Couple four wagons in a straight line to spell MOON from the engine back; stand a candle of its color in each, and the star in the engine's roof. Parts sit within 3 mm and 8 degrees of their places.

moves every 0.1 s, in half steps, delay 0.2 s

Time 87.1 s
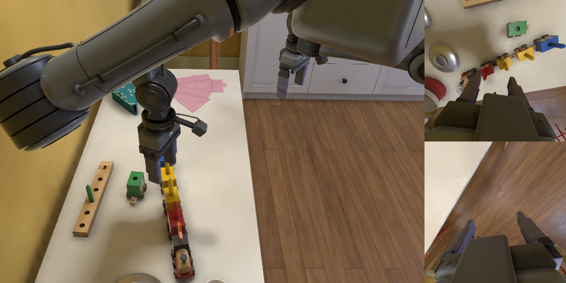C540 R566665508500600500565500576094e635612460 L476661412500600500541500591060e450571347

hold
hold
hold
hold
hold
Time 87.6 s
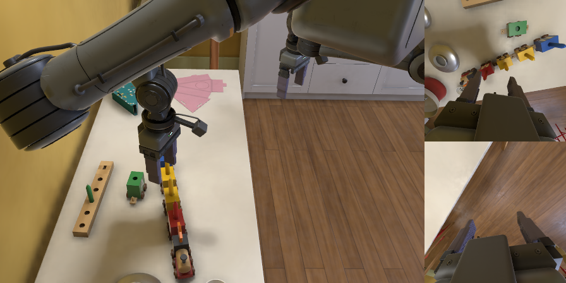C540 R566665508500600500565500576094e635612460 L476661412500600500541500591060e450571347

done
